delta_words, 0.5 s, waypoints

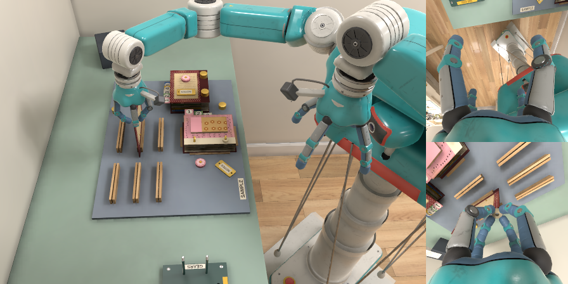R -181 716 704, -1 100 0, -97 -1 -26, 15, tips 0 -14 123, 14 0 123, 0 15 123, -14 0 123. L 215 486 432, 0 100 0, -65 0 76, 126, tips 0 73 123, 73 0 123, 0 -73 123, -73 0 123. Base. Camera 883, 2 75 66, 100 -3 0

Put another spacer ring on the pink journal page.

R right 127 down 28 away 27 ccw 16 close 3t500502499i498500499m500498499r502500499 L right 0 B500500500
